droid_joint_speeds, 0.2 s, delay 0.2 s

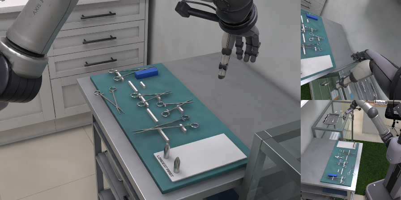R joints 150 14 -85 81 67 -84 -92, 326 -515 336, 0 0 -100, 100 0 0, 81, tips 13 -10 103, 18 89 104, 3 89 105, -11 90 102. Torso joints 761. Base. Camera -294 -738 664, 69 47 -55, 58 -82 3

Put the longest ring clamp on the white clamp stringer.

[0.00, 0.00, 0.00, 0.00, 0.00, 0.00, 0.00, 0.25, 0.000, 0.000, 0.000, -0.005, 0.000, 0.000, 0.006, -0.072, -0.116, 0.008, -0.109, -0.163, 0.000, 0.000, 0.000, 0.00]
